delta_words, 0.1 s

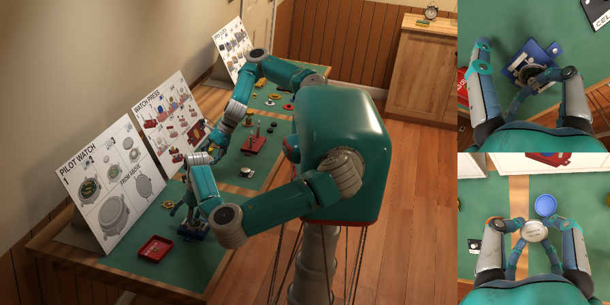R -17 1027 1744, -40 92 -1, 83 36 43, 41, tips 0 -27 123, 27 0 123, 0 27 123, -27 0 123. L -51 1064 1406, 0 100 0, 32 0 95, 15, tips 0 15 111, 80 0 120, 0 -14 111, -84 0 118. Base. Camera 1108, 3 50 87, 100 -5 0

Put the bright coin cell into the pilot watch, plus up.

R right 0 close 15t500507497i491501498m501490497r508501498 L down 9 tipaway 0 close 14t500496498i500500500m500505497r501500501 B500500500
